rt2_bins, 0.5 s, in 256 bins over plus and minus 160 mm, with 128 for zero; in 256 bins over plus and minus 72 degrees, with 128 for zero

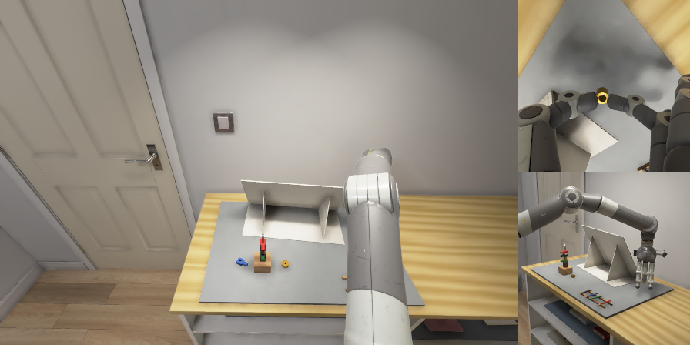R 755 -159 859, -1 -2 -100, -67 -74 2, 11, tips 0 -19 158, 30 110 169, 0 14 160, -30 105 171. Base. Camera 26 170 1574, 80 12 -59, 16 -99 0

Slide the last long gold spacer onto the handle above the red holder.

0 100 119 145 128 128 128 255 128 128 128 128 127 129 128 128 128 128 127 128 128 128 128
